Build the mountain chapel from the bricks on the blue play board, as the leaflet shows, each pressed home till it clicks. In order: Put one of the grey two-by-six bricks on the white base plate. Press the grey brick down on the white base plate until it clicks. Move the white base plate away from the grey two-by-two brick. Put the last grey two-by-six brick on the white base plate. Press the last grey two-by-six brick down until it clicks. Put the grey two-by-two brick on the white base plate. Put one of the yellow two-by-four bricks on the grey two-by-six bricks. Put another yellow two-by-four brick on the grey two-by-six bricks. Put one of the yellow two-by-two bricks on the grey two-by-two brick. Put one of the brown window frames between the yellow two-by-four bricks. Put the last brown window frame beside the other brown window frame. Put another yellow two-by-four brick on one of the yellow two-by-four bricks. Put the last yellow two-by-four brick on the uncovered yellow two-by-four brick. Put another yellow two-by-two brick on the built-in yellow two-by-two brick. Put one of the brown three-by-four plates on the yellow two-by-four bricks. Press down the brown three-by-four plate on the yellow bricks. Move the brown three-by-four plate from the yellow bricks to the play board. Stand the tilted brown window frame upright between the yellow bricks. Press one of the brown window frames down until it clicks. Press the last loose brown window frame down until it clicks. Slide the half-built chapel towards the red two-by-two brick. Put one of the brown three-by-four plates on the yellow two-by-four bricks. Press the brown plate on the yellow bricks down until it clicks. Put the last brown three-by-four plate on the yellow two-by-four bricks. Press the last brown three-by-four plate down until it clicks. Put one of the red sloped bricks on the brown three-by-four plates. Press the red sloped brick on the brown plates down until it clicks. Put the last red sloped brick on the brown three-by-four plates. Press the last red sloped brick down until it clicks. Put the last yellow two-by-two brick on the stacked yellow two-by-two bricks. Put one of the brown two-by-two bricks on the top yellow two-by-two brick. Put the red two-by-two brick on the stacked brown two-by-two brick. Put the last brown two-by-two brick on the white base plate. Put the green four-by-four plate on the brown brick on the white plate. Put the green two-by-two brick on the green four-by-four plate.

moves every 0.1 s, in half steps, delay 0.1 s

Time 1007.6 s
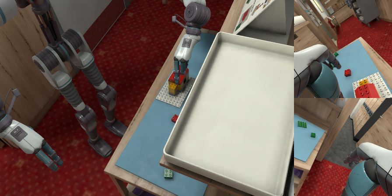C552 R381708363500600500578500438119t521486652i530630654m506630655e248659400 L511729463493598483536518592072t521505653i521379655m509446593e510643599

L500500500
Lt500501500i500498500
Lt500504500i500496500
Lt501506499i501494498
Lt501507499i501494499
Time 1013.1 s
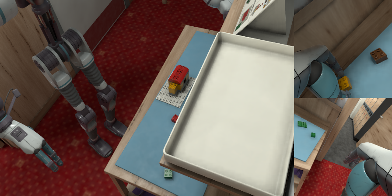C552 R381708363500600500578500438119t521486652i530630654m506630655e248659400 L594760497502600498430502571022t521472653i522412655m509446593e511650592

Lt500496500i500504500
Lt500496500i500504500
Lt500496500i500504500
Lt500496500i500504500
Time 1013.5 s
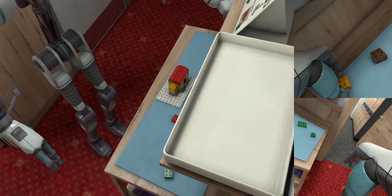C552 R381708363500600500578500438119t521486652i530630654m506630655e248659400 L594760497502600498430502571015t521467653i523417655m509446593e511650592

L498498501t501500500i500501500
L490486498497498493500t501493498i501507498m500500498
L478474494492496486500t501485496i502514496m500501496
L453468485492496486500t502480494i503519494
L429466476494494492500i503518495m500500496
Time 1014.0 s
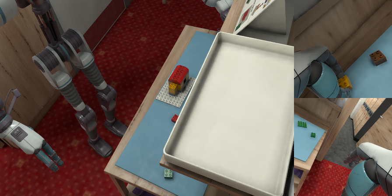C552 R382708363500600500578500438119t521486652i530630654m506630655e248659400 L592757496507600496429508570013t521465653i523418654m509446591e510650597

L414466467497492497500t502481495i503518495m500500496
L410468462501492502500m500500496
L407472459502494506500m500500496e497498512
L407472461503494507500e502494504
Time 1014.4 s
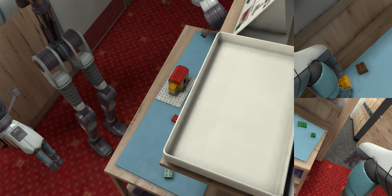C552 R381708363500600500578500438119t521486652i530630654m506630655e248659400 L572749488510599494425512565012t521465653i523419654m509446586e506651606

L406472464504494509500m500500496e502498499
L406468462504494509500e501500493
L406468462505494507500m500500497e503502488
L406466462504494505500m500499498e506504484
